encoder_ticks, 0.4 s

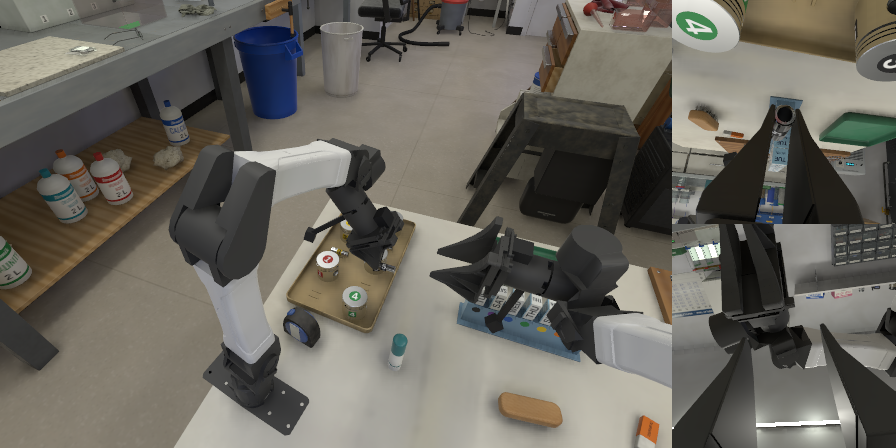R joints 37 10 124 -45 31 -2, 332 83 197, -10 99 1, -99 -10 -4, 51. L joints 5 1 110 60 54 -77, 356 211 102, 8 -59 -80, 99 10 3, 14. Camera -89 42 651, 63 37 -68, 51 -86 0
2464,2164,3457,1536,2396,2030,51,2102,2059,3297,2732,2667,1172,14

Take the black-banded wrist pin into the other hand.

2464,2164,3457,1536,2396,2030,51,2170,1989,3205,2816,2624,1267,4
